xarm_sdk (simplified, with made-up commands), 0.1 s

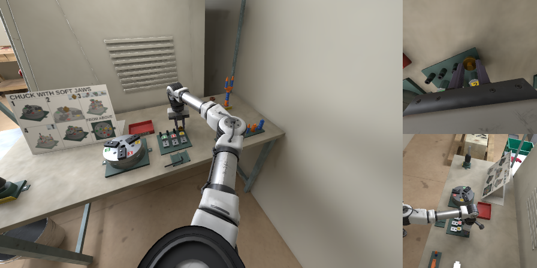R 882 9 47, 0 0 -100, 4 -100 0, 27. Base. Camera 253 -14 547, 73 -12 -67, -16 -99 0
arm.set_servo_cartesian([881.5, 9.0, 47.1, -180.0, -0.1, 2.6])
arm.set_gripper_position(211)
base.move(0.0, 0.0, 0.0)

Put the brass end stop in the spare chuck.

arm.set_servo_cartesian([881.5, 8.7, 47.6, -179.9, -0.1, 2.5])
arm.set_gripper_position(11)
base.move(0.0, 0.2, 0.0)
